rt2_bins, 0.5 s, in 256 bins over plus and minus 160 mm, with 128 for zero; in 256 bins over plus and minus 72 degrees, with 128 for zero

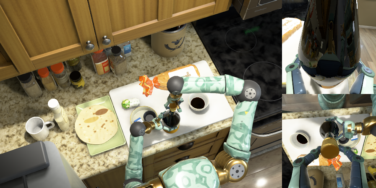R 341 -71 226, 0 0 -100, 1 100 0, 23, tips 0 -16 95, 0 18 96. L 341 -71 84, 9 -92 -37, -100 -9 -1, 69, tips 0 40 96, 0 -40 97. Camera -185 225 1477, 44 -14 -89, -34 -94 -2

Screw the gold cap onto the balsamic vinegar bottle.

0 127 129 128 128 128 39 229 128 128 128 128 128 128 128 128 128 128 128 128 91 128 128 128 128 129 127
